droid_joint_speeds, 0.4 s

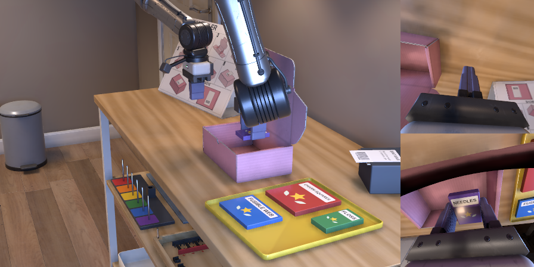R joints 14 12 -68 99 17 -93 69, 267 17 107, 0 0 -100, 0 -100 0, 49. L joints 15 61 -76 125 29 -69 71, 210 276 142, 0 0 -100, 1 100 0, 0. Torso joints 675. Base. Camera -397 -1339 645, 34 88 -34, 93 -36 -1

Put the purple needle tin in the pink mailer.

[0.01, -0.04, -0.01, -0.04, 0.00, 0.01, 0.00, 0.54, 0.00, 0.00, 0.00, 0.00, 0.00, 0.00, 0.00, 1.00, 0.000, 0.000, 0.000, 0.000]
